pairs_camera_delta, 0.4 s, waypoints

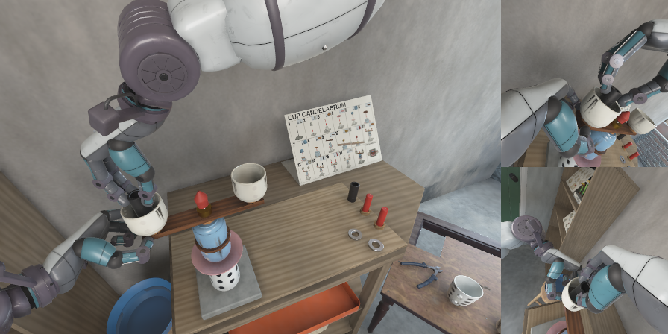R -203 49 401, 8 81 58, -95 -12 29, 22, tips 23 37 153, 34 79 155, 9 79 154. L -198 133 463, 91 4 42, 33 54 -77, 19, tips 24 -30 134, 25 -85 136, 9 -55 78. Camera 652, -10 -80 -59

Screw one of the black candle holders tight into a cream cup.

R: position x=+2 y=+0 z=+3 rotation rx=+3.4 ry=+30.1 rz=+21.5 grip=-14 thumb thumb_x=-1 thumb_y=+5 thumb_z=-2 index index_x=-1 index_y=-5 index_z=-1 middle middle_x=+0 middle_y=-4 middle_z=-1 | L: position x=-1 y=+0 z=+0 grip=-14 thumb thumb_x=+1 thumb_y=-10 thumb_z=-3 index index_x=+2 index_y=+11 index_z=-5 middle middle_x=+0 middle_y=+0 middle_z=+0
